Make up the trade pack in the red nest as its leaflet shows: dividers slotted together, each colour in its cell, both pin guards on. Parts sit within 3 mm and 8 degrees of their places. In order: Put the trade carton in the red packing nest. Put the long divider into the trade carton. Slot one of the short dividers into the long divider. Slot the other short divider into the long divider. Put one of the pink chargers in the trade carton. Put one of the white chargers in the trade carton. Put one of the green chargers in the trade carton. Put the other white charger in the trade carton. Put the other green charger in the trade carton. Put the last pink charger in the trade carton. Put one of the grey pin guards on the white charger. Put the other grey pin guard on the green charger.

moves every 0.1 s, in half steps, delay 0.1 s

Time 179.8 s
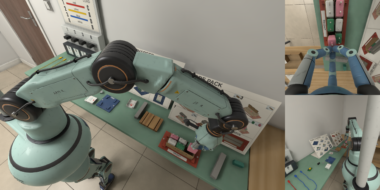C547 R564642309496600503588502547000t500492646i508504646m494504646e486548320

R495508495502504500500
R495514495502504500500
R498520498
R498524500
R500526500
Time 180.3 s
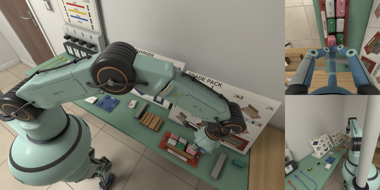C547 R563645308496600505590502544000t500492646i508504646m494504646e487549319

R500526500
R500526500
R500524500
R500520500
R500514500
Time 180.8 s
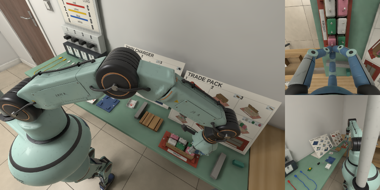C547 R563652308496600504590502544000t500492646i508504646m493504646e488553318

R500508500
R500506500
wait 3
R500502500t500503499i497498498m501499499
Rt500501500i499499500m501500500
Rt500499500i501500500m499501500
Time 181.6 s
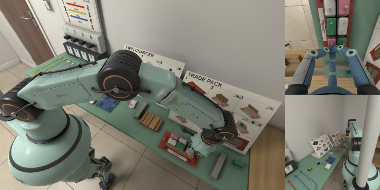C547 R563654308496600504590502544001t500491646i509504647m493504646e489553318

R500500500t500497500i503501500m497502500
Rt500496500i503502500m496502500
hold
Rt500498500m497502500
Ri501501500m498501500
Rt500499500
R500496500
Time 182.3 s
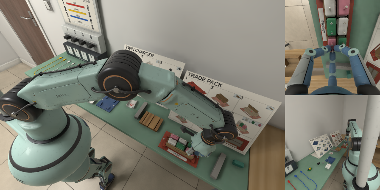C547 R563654308496600504590502544010t500487646i512506647m489507646e489553318

R500492500
R500486500
R500480500
R500482500
R500486500
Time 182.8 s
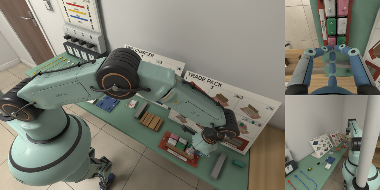C547 R563651308496600504590502544011t500487646i512507647m488507646e488551318

R500492500
R500496500
R500498500
hold
hold
R497488503500496500500t500494500i505503500m495503500
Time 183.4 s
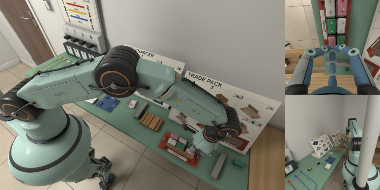C547 R563649308496600504590502544011t500487646i512507647m488507646e487551318

R490478510500488500500t500482500i515509500m484509500
R476478526500476500500t500483500i515509500
R462484543500464500500
R451488557500452500500
R443492566500444500500
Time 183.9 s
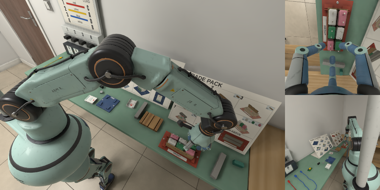C547 R557645315495600503578502562045t500469646i527515647m473515646e482540324

R438496569500440500500
R438498569500440500500
R438498571500440500500
R438500571500442500500
R438500569500442498500
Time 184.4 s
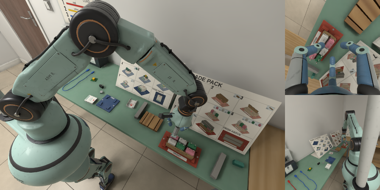C547 R540644334496600500532501595047t500468646i528516647m472516646e472527335

R441500567502442498500
R438500569502440500500
R438500571500440500500
R438498569500442500500
R441498567502442500500
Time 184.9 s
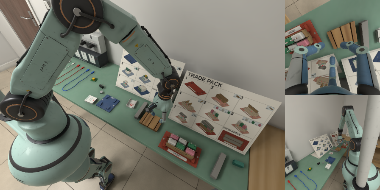C547 R523644353498600498475501597047t500468646i528516647m472516646e462519345

R441502567502442500500
R438506569502440500500
R438512569504440501500
R443522564504444501500
R460530545502454500500
